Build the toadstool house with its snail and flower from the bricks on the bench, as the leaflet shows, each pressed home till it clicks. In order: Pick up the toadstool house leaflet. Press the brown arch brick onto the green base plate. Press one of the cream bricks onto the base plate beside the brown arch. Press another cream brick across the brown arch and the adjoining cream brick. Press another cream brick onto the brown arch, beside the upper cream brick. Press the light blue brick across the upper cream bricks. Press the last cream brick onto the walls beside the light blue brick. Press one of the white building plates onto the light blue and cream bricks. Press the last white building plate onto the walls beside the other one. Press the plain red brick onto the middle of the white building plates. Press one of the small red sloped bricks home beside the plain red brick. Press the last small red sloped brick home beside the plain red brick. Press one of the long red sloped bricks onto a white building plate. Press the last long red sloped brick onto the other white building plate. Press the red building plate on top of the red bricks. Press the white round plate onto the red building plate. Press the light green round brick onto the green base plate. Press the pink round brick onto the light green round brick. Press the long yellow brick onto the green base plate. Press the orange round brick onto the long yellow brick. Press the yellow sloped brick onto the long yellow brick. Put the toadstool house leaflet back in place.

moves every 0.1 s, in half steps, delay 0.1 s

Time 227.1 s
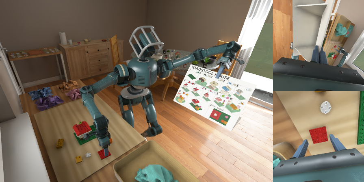C530 R456697403500600500445500583073e419636469 L634603473463587467435450443003e632588555

R500526506e500498498
R498532504
R500528500500500500492
R500520500
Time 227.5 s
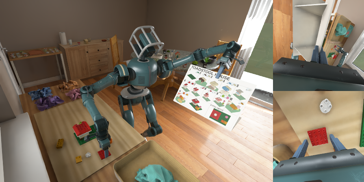C530 R456703404500600500445500583072e419636468 L634603473463587467435450443003e632588555

R500510500
R500504500
hold
hold
